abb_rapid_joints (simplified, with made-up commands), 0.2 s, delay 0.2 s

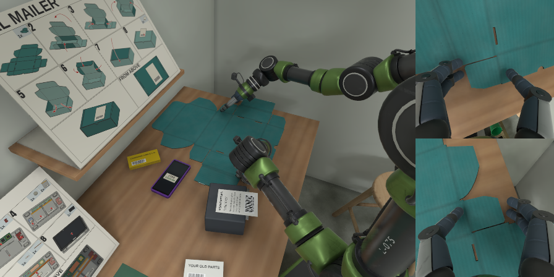R joints -3 41 36 55 -66 45, 784 -75 24, 55 19 -81, 30 -95 -3, 77, tips 0 -48 146, 12 47 147, -12 47 146. L joints -5 -11 112 48 -74 100, 462 89 29, 28 -16 -95, 18 -96 22, 76, tips 0 47 146, 12 -46 147, -12 -45 146. Torso joints 578. Camera 62 541 740, 59 -41 -70, -58 -82 -1
T_ROB_R: MoveAbsJ [-3.3,41.4,36.0,54.8,-66.3,44.6], v10, fine, tool0;
T_ROB_R: g_MoveTo 77.4;
T_ROB_R: Set_thumb [0.0,-47.7,145.9];
T_ROB_R: Set_index [11.5,46.8,146.9];
T_ROB_R: Set_middle [-11.5,46.7,146.2];
T_ROB_L: MoveAbsJ [-5.1,-11.0,112.3,47.6,-74.4,99.8], v10, fine, tool0;
T_ROB_L: g_MoveTo 76.1;
T_ROB_L: Set_thumb [0.0,47.5,145.8];
T_ROB_L: Set_index [11.5,-46.4,146.9];
T_ROB_L: Set_middle [-11.5,-45.0,145.7];
Set_torso [578.0];

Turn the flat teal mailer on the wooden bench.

T_ROB_R: MoveAbsJ [-2.7,36.6,44.8,54.1,-70.1,49.7], v200, fine, tool0;
T_ROB_R: g_MoveTo 78.0;
T_ROB_R: Set_thumb [0.0,-48.0,145.9];
T_ROB_R: Set_index [11.5,47.1,146.9];
T_ROB_R: Set_middle [-11.5,47.1,146.9];
T_ROB_L: MoveAbsJ [-4.7,-9.7,110.6,48.7,-75.0,98.6], v40, fine, tool0;
T_ROB_L: g_MoveTo 78.6;
T_ROB_L: Set_thumb [0.0,47.3,145.8];
T_ROB_L: Set_index [11.5,-46.7,146.9];
T_ROB_L: Set_middle [-11.5,-49.1,147.7];
Set_torso [577.0];
